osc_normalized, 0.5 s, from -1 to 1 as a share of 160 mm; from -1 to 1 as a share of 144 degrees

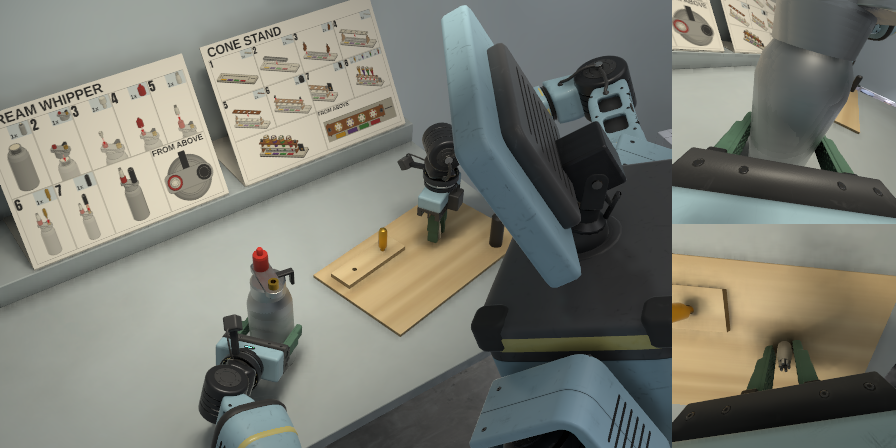R 414 -452 25, 1 0 -100, -7 -100 0, 25. L 583 -51 67, 7 -97 -23, -100 -7 0, 76. Base. Camera 24 937 1227, 31 -71 -64, -92 -39 -2

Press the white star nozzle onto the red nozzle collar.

[0.000, 0.000, 0.087, 0.000, 0.000, 0.000, 0.99, 0.000, 0.000, 0.000, 0.000, 0.000, 0.000, -0.21, 0.000, 0.000, 0.000]
